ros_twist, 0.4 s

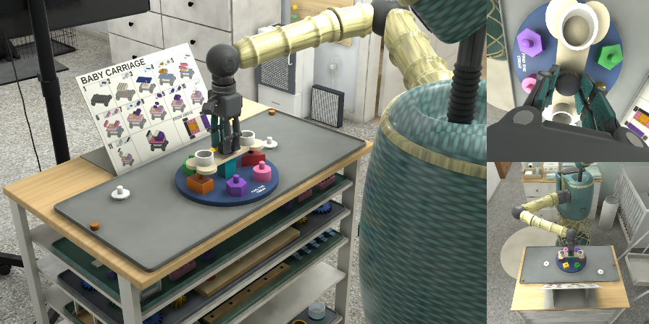R 656 -299 122, 0 0 -100, 89 -46 0, 39. Base. Camera -17 1060 871, 37 -80 -47, -91 -41 -2

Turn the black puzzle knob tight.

twist: {linear: {x: 0.001, y: -0.001, z: -0.001}, angular: {x: 0.00, y: 0.00, z: -1.93}}
gripper: {position: 0.030}
cmd_vel: {linear: {x: 0.000, y: 0.000}, angular: {z: 0.000}}
